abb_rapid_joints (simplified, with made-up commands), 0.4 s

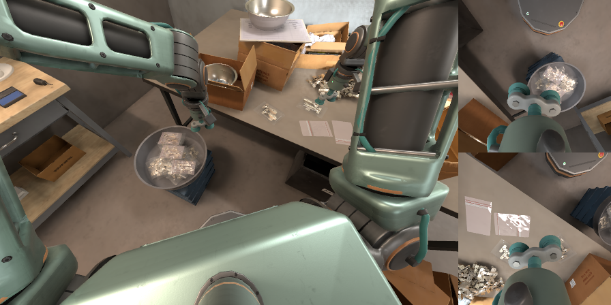R joints 143 -1 -51 109 -38 -39 -21, 443 -475 1032, 0 0 -100, -5 100 0, 40. L joints 139 -4 51 103 38 -39 19, 455 -18 1016, 0 0 -100, 0 100 0, 40. Torso joints 648. Camera 113 -18 1431, 47 -13 -88, -27 -96 0
T_ROB_R: MoveAbsJ [143.0,-1.2,-50.7,109.5,-37.9,-39.1,-20.6], v10, fine, tool0;
T_ROB_R: g_MoveTo 40.0;
T_ROB_L: MoveAbsJ [139.4,-4.2,51.4,103.4,37.7,-39.2,19.0], v10, fine, tool0;
T_ROB_L: g_MoveTo 40.0;
Set_torso [647.8];

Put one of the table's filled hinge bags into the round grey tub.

T_ROB_R: MoveAbsJ [137.6,9.4,-50.6,88.8,-41.4,-47.9,-29.4], v300, fine, tool0;
T_ROB_L: MoveAbsJ [143.4,6.8,46.0,115.9,36.9,-34.5,14.4], v300, fine, tool0;
